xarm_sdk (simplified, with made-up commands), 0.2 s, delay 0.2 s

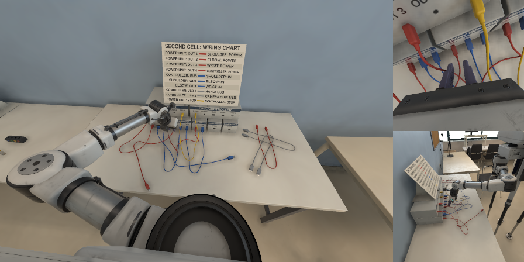R 747 198 70, 37 -5 -93, -14 -99 0, 23. Base. Head 5 49. Camera 248 7 634, 66 6 -75, 9 -100 0
arm.set_servo_cartesian([747.4, 198.3, 70.5, -179.8, -21.9, -7.9])
arm.set_gripper_position(176)
base.move(0.0, 0.0, 0.0)
head.move(5.1, 48.7)

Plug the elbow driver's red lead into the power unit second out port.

arm.set_servo_cartesian([669.9, 199.3, 90.1, -179.7, -21.6, -41.7])
arm.set_gripper_position(199)
